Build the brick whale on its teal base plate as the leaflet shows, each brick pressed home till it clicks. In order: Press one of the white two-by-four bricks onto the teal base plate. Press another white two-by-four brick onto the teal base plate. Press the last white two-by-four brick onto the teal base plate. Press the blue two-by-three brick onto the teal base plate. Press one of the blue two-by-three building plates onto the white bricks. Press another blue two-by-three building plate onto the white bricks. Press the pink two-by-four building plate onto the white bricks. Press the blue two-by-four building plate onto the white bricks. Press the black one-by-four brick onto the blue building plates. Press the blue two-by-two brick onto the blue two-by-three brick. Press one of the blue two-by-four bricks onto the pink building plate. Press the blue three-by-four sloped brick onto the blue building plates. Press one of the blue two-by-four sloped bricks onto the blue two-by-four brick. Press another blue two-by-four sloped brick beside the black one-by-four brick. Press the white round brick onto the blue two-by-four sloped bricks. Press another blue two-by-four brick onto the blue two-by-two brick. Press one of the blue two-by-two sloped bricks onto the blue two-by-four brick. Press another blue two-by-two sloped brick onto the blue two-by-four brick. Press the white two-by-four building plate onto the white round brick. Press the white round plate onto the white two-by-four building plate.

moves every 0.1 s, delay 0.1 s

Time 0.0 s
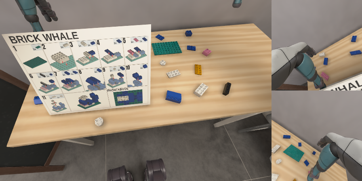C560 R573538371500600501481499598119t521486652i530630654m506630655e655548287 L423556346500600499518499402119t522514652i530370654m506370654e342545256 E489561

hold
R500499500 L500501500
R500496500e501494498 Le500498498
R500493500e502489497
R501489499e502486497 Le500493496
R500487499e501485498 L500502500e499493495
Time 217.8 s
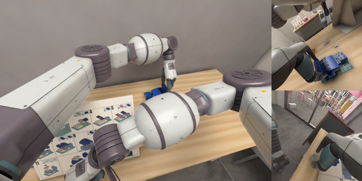C546 R456631263500600500405500470023t521528653i522588655m509554593e585562314 L547624380500600500478500598036t522480653i522403654m509445579e461554341 E511546

L498502500
L499502500
L499502499
L500503500
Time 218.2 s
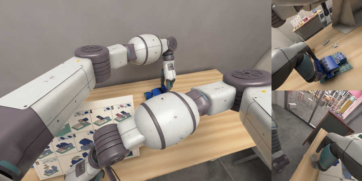C546 R456631263500600500405500470023t521528653i522588655m509554593e585562314 L546625380499600500478500598036t522480653i522403654m509445579e460554341 E511546

L500504500
L500504500
hold
L500503500
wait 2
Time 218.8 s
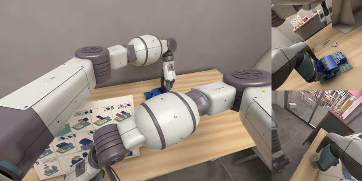C546 R456631263500600500405500470023t521528653i522588655m509554593e585562314 L546626380499600500478500598036t521481653i522403654m509445579e460555341 E511546

L500507500
L500511500
L500514500
L500516500e502504499
hold
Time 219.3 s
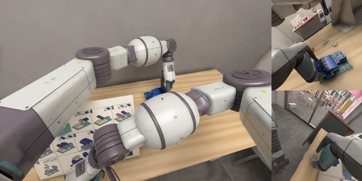C546 R456631263501600500405500470023t521528653i522588655m509554593e585562314 L546627381499600500478500598036t521481653i522404654m509445579e461556341 E511546

hold
L500511501
L500508501
hold
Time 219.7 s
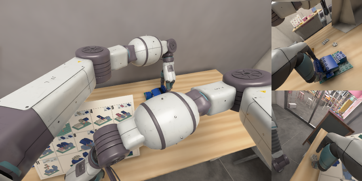C546 R456631263501600500405500470023t521528653i522588655m509554593e585562314 L546627381499600500478500598036t521481653i522404654m509445579e461555341 E511546

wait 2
L500504501
L500501501t502478497i503521497m500499499
L500501501t501492499i501507499m500500499
Lt500501500i499500500m500501500
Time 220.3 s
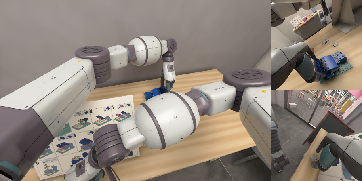C546 R456630263500600500405500470023t521528653i522588655m509554593e585562314 L546627380499600500478500598037t522481653i522404654m509445579e460555341 E511546

Li499500500m500501501
Lt500501500i500501500
Lt500501500i501500500
Lt500503500i501498500
Lt500505500i500495500m500500504
Lt500503500i500495500m500500507
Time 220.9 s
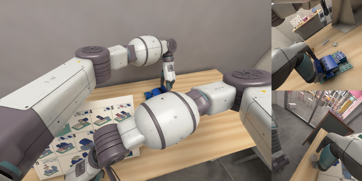C546 R456630263500600500405500470023t521528653i522588655m509554593e585562314 L546627380499600500478500598040t522484653i522401654m509445580e461555340 E511546

Li500497500m500501509
L500498500i500500501m500500507
L500492500i500501500m500500506
L498483499t500501500i500499500
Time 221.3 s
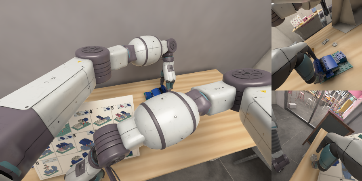C546 R456630263500600500405500470023t521528653i522588655m509554593e585562314 L546627380499600500478500598046t522487653i522397654m509446589e461555340 E511546

L493475498500499500500i500499500
L485473495500498500500m500500501e474485505
L470481491500497500500e456489505
L456492487499496500500e441496502
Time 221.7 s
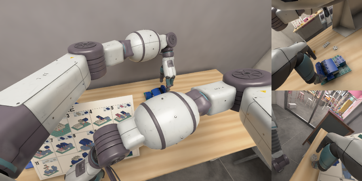C546 R455630263500600500405500470023t521528653i522588655m509554593e585562314 L543618379499600500477500597047t522488653i522396655m509446592e454551342 E511546

L444500483499495499500e429502498
L438500482499494499500e425502493
L435500480499494500500e426501488
L435501480499494500500e428500483
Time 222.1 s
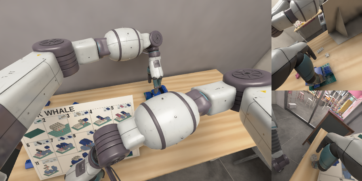C546 R456630263500600500405500470023t521528653i522588655m509554593e585562314 L524616374499600501471499596047t522488653i522396655m509446593e425549341 E511546

L436501481499494500500e431499479
L435501481498494500500e434499475
L435500482498494500500e436497471
L434500482499494500500e439497468
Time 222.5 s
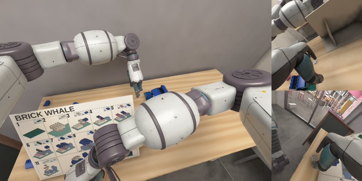C546 R456630263500600500405500470023t521528653i522588655m509554593e585562314 L493616364500600501462499592047t522488653i522396655m509446593e395549332 E511546

L434501482499494500500e443498465
L435501482499494501500e446497462
L435500482499494501500e448493459
L435501482499494500500e451492457
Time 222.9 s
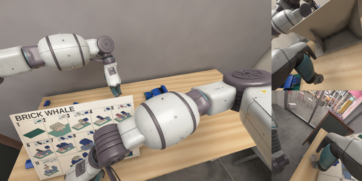C546 R456631263500600500405500470023t521528653i522588655m509554593e585562314 L465616357500600500453500588047t522488653i522396655m509446593e369547317 E511546

L436500481499494500500
L436500480499494501500
L436500479500494501500
L437500478500494500500e464491448
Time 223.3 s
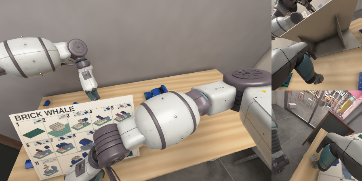C546 R456630263500600500405500470023t521528653i522588655m509554593e585562314 L437615348500600500445500584047t522488653i522396655m509446593e349544297 E511546

L438500476499494500500e468488448
L439500475499494501500
L440500472500494501500
L442500468500494501500
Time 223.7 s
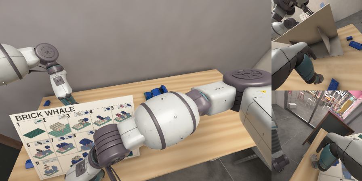C546 R456631263500600500405500470023t521528653i522588655m509554593e585562314 L410616338500600500438500578047t522488653i522396655m509446593e334540274 E511546

L444500463499494501500
L449500459499494501500
L456500456500494500500
L465503454500495500500e491488442
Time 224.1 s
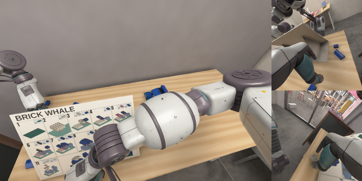C546 R456631263500600500405500470023t521528653i522588655m509554593e585562314 L386616323500600500431500572047t522488653i522396655m509446593e326534249 E511546

L476510456499495501500e495492452
L486519460499496501500e498494463
L493528467499497500500
L498533473500498500500
